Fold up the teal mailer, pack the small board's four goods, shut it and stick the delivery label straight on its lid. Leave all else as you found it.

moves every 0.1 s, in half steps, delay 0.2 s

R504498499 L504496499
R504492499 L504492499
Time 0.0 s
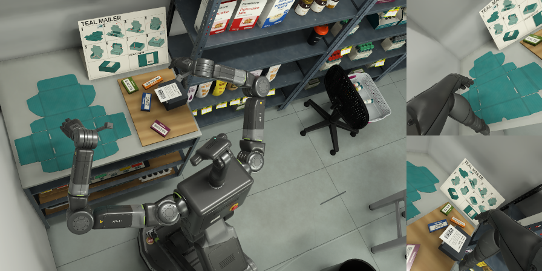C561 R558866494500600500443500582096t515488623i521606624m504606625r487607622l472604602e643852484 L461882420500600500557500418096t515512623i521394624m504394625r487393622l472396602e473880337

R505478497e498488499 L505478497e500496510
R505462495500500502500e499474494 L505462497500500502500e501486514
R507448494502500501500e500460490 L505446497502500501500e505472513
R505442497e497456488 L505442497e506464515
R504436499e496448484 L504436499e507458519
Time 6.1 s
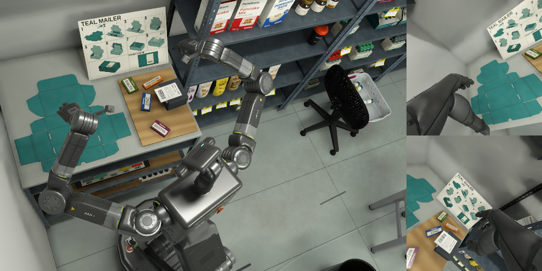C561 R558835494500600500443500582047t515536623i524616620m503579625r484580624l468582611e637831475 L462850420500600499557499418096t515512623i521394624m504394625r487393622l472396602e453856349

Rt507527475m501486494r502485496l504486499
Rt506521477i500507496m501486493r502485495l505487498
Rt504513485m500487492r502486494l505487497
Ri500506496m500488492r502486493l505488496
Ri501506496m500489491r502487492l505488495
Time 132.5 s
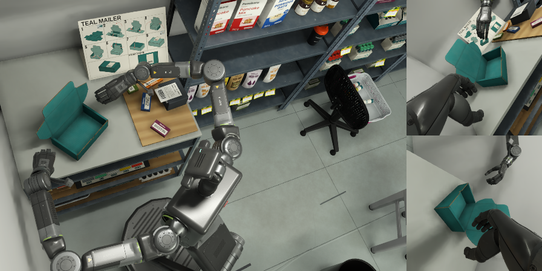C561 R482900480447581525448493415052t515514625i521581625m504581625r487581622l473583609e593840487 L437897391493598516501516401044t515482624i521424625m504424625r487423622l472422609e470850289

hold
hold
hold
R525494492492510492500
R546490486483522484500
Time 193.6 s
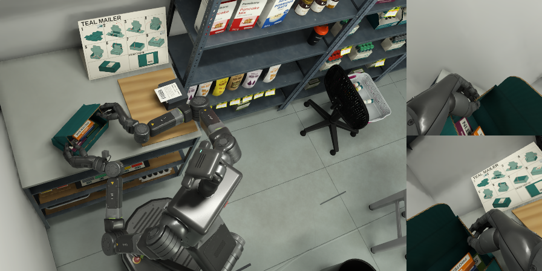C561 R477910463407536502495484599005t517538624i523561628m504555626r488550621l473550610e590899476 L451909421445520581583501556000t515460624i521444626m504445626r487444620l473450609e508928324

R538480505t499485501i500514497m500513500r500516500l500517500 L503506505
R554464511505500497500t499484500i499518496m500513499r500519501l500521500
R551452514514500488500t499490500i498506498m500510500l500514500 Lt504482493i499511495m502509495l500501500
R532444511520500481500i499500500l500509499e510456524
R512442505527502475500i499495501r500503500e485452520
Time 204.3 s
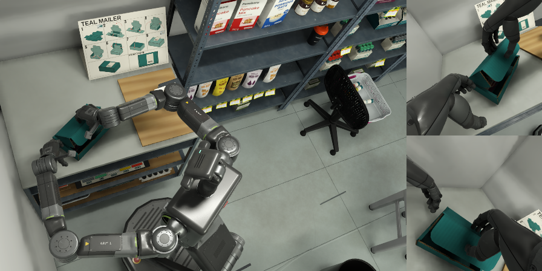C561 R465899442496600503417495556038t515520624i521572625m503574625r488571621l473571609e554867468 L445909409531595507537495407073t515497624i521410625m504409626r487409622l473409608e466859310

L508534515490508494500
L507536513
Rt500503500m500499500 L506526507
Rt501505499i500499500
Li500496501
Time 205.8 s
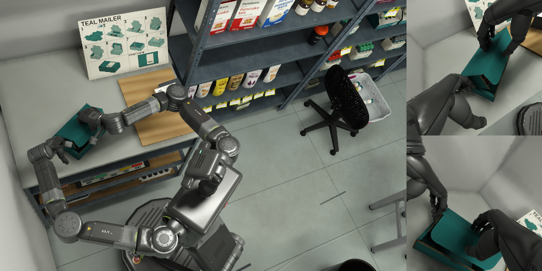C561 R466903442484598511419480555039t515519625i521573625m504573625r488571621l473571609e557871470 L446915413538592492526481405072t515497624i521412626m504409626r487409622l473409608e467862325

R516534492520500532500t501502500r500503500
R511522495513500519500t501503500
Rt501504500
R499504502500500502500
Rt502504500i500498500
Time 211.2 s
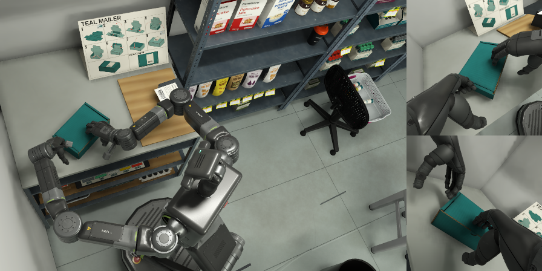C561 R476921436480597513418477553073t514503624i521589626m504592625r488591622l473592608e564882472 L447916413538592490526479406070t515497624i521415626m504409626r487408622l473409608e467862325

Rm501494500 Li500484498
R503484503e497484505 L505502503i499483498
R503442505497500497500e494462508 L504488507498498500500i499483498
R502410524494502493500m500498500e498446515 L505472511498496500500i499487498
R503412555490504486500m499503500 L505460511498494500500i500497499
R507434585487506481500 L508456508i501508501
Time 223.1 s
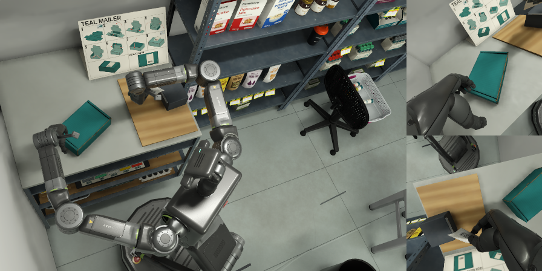C561 R527889484538555574475583451000t515541624i517552625m506545563r490543556l478541551e585840485 L446902421520597489516486402073t515497624i521409625m504409626r487409622l473409608e467854330

R454502458502460500500 L497500505503510512500
R454500458502460500500 L498500507503512512500
R454500458502458501500 L498500507503512512500
R457500459502458501500 L498500507503512512500
R457500461502460500500 L497500505503512512500
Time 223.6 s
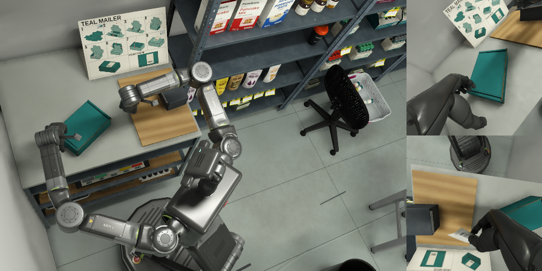C561 R514890474510554584494584447000t515541624i517552625m506545563r490543556l478541551e576839481 L444903423510599490508489401073t515497624i521409625m504409626r487409622l473409608e468854331

R457500459500460500500 L497500505503512512500
R455500460500458500500e473492482 L498502507503510512500
R455502462502458501500e475494484 L498500507503510514500
R455500462502458501500 L498500507501512514500
R455500462502460501500 L497498505501512512500
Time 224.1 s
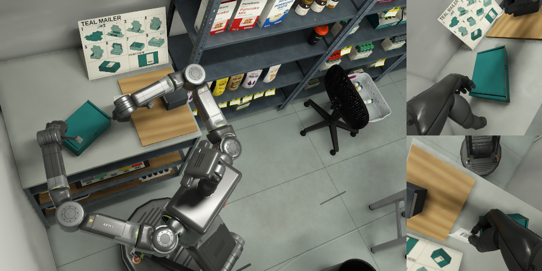C561 R502891465483553583511585448000t515541624i517552625m506545563r490543556l478541551e569838477 L443904424500600492500492400073t515497624i521409625m504409626r487409622l473409608e468855332

R455500462500458502500 L498502507503512512500
R456500464500458502500 L497502505503510512500
R456500464500458502500 L497500505503510512500
R456502464502458501500t502510497i501491497 L497500505503510512500
R456504466502460501500 L498500507503512512500
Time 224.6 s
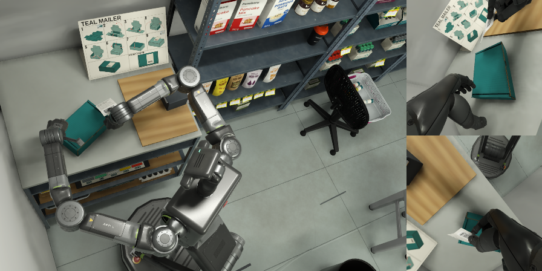C561 R488891455451552571529586457000t515541624i517552625m506545563r490543556l478541551e564839474 L441905426487599495490493401073t515497624i521409625m504409626r487409622l473409608e468855332

R456510464502460501500 L498500507503512512500
R466522469500468502500 L498500507503512512500
R485540481500480502500e489518497 L498500507503510512500
R498540490 L499500504502508510500
R503522497
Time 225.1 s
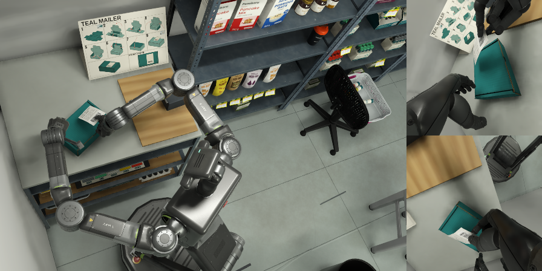C561 R477894447432550554539586469000t515541624i517552625m506545563r490543556l478541551e559842471 L440905428478598498482494402073t515497624i521409625m504409626r487409622l473409608e468856333

L502498500500502502500
hold
hold
hold
hold
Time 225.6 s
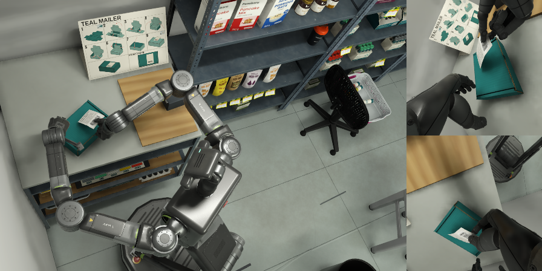C561 R477899446430550551540587470000t515541624i517552625m506545563r490543556l478541551e558844471 L439905429474597500478494403073t515497624i521409625m504409626r487408622l473409608e468856332

hold
R504498501 L504498499
hold
hold
hold
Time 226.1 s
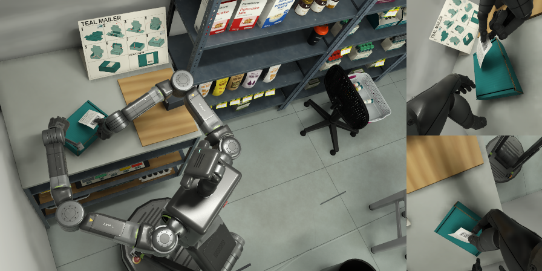C561 R477899446430550551540587470000t515541624i517552625m506545563r490543556l478541551e558844471 L439905429474597500478494403073t515497624i521409625m504409626r487409622l473409608e468856333

R483506513495504503500 L508502506500502502500
R463514526488506509500 L514506515501502504500
R458522529486508510500 L520508522501504504500
R467526525490506509500 L520508524501504504500
R484530510495504505500 L518508522501504504500e505498519
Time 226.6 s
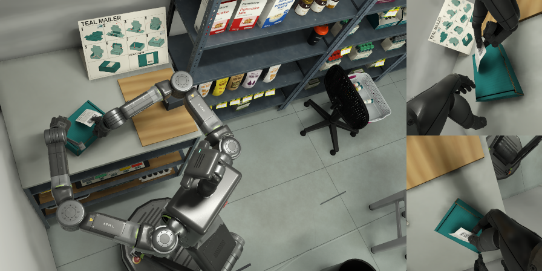C561 R473901448430550551537586466000t515541624i517552625m506545563r490543556l478541551e558846471 L440906430473596501477494403073t515497624i521409625m504409626r487409622l473409608e468857333

R498534500 L517508518501502504500
R509536494 L517506520503502503500
R515538492 L519508520501504504500
R516538490 L517510520501504504500
R516534488 L517508518501504506500
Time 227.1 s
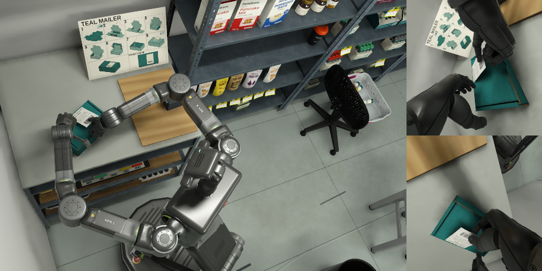C561 R469909451430550551533586461000t515541624i517552625m506545563r490543556l478541551e558852472 L444909436470595503475495403073t515497624i521409625m504409626r487408622l473409608e469857337

R512522491498500500500 L512504514
hold
hold
hold
hold
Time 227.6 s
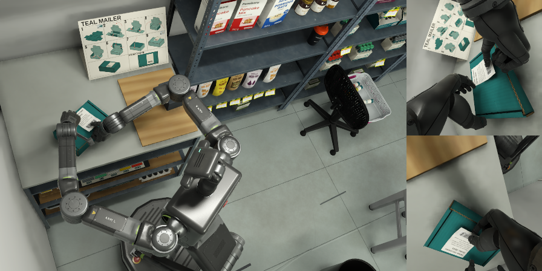C561 R472916449430550551532586460000t515541624i517552625m506545563r490543556l478541551e558855472 L447911440467594504473494404073t515497624i521409625m504409626r487408622l473409608e470858340

L520508524
L538518546
L541528549
L524528531
L512528514
L504526501
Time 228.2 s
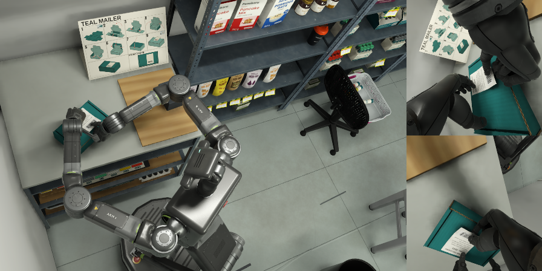C561 R472916449430550551533586460000t515541624i517552625m506545563r490543556l478541551e558855472 L452914447468595504473494404073t515497624i521409625m504409626r487408622l473409608e472860346

L503526497
Le502504501
Li502496500
Li503495500
L499520496i503494500
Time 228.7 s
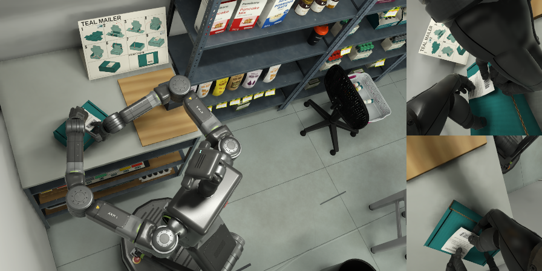C561 R472916449430550551532586461000t515541624i517552625m506545563r490543556l478541551e558856472 L454916449468594507472497404072t515497624i519412625m504409626r487408622l473409608e473862348

Li504493500
hold
Rt501505498i501495498 Li504492500
R502496500t499500500i500501500
R502494500t500499500 Li504491500
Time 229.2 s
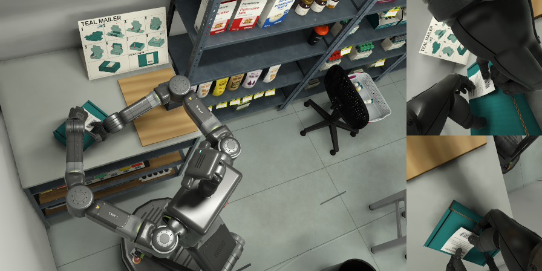C561 R472916449430550551532586460000t515541624i517552625m506545563r490543556l478541551e558856472 L453916449468594507472498404072t515497624i520412625m504409626r487409622l473409608e473862348

R502494500t500498500i500502500
R502494500t500498500i499502500 Li504491500
R502494500t500497500i499503500 Li504491500
R502494500t500491500i498510500m500498503r500498504l500499502 Li504490500
R502494500t500491500i498513499m500497505r500499503l501498505
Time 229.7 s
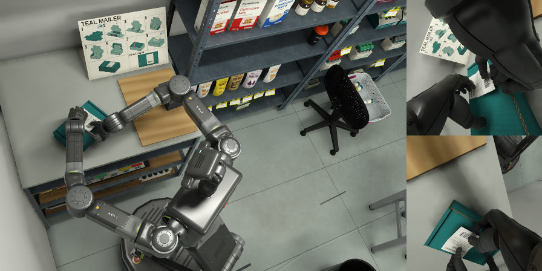C561 R472916449430550551533586461000t515539624i517554625m506545563r490543556l478541551e558855472 L453916449468594507473498404072t515497624i521411625m504409626r487409622l473409608e473862348

R503494497i499513499m500499507r500498507 Li504489499
R507494494t500496500i499509499m500500504l500499503
R512498491m500500503r500500504l500500502
R516500488i499506500m500500502r500500502l500500502 Li503493499
R517500487m500500502r500500502 L503522497492500502500
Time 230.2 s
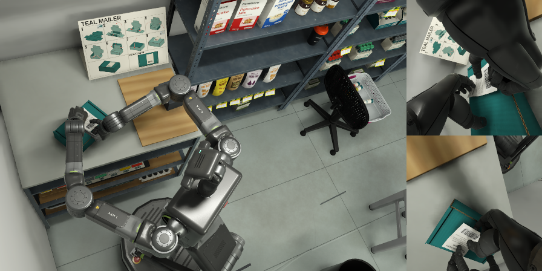C561 R472914449430549551532586461009t515530624i515565624m506543569r490541562l479539556e558855472 L453916449468595507472498404074t515497624i522408626m504409626r487409622l473409608e473862347

R517500485m500500502l500500502 Li502494499
R517500485i499505501m500500502r500500502e502492501
R517500485m500500502
R516498488m500501502l501500501 Li501494499
R516498488i499504501r500499500
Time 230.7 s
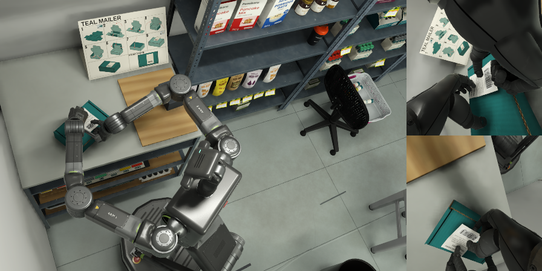C561 R473914448429549551532586461010t515529624i515565624m507542572r490541565l478539559e559854473 L453916449469595508472499404074t515497624i522408626m504409626r487409622l473409608e473862347

R516498488
R516496488i499502500 Li501495499
R512494491
R506496499i500499500
R506498499i500497500 Li502498501
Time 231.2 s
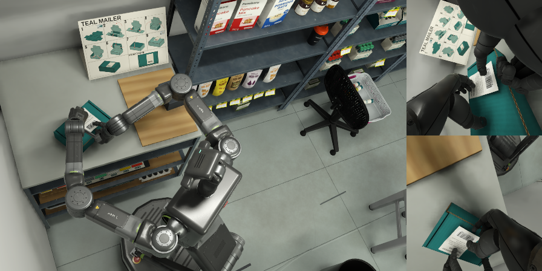C561 R476914446430550551532586461012t515529624i515568626m507543574r490540566l479539560e559853473 L454916449468595508472498404074t515497624i521407625m504409626r487409622l473409608e473862347

R507496496
R507494496i500497499 Li502498501
R505494497 Li502498501
R504496499i500499500
Li502499500
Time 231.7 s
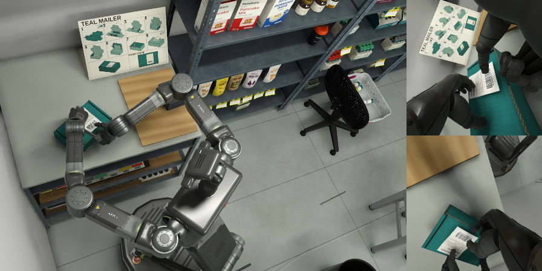C561 R478913445430550551532586460011t515529624i515566626m507543574r490540566l479539560e560853473 L454916449468595508472498404074t515497624i521407625m504409626r487409622l473409608e473862347

hold
R500500500
Li502499500
Li502500500
hold
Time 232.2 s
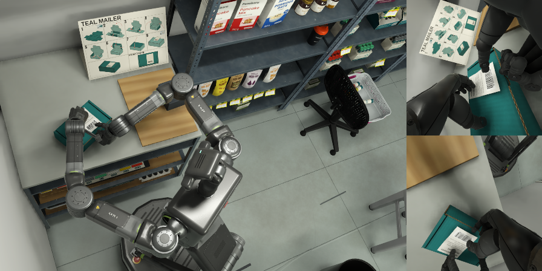C561 R478912444430550551532586460010t515529624i515565626m507543574r490540566l479539560e560853474 L454916449468595508472498404074t515497624i521408625m504409626r487408622l473409608e473862348

hold
hold
Li502501501
R509490502t500495500i500504500
R530468503t500490500i500510500
